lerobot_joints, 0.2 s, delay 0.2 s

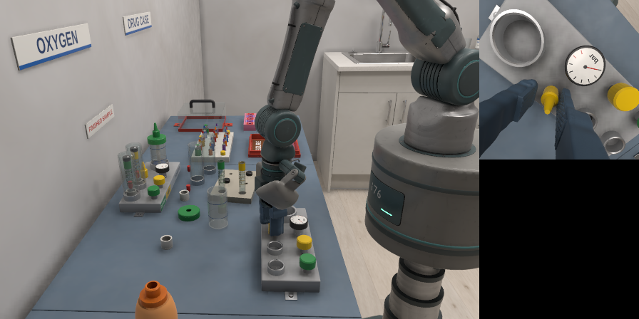R joints -6 40 123 0 16 -2, 468 48 50, 0 0 -100, -14 99 0, 31. Torso joints 239. Base. Camera 722 763 549, -22 -89 -40, -97 24 -2
{"j1.pos": -6.2, "j2.pos": 40.4, "j3.pos": 123.1, "j4.pos": 0.3, "j5.pos": 16.4, "j6.pos": -1.9, "grip.pos": 35, "t1.pos": 238.5, "forward.pos": 0.0, "left.pos": 0.0, "turn_left.pos": 0.0}

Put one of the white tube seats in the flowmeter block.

{"j1.pos": -5.9, "j2.pos": 34.3, "j3.pos": 122.3, "j4.pos": 0.2, "j5.pos": 23.4, "j6.pos": -3.2, "grip.pos": 35, "t1.pos": 238.5, "forward.pos": -0.1, "left.pos": 0.1, "turn_left.pos": 0.0}
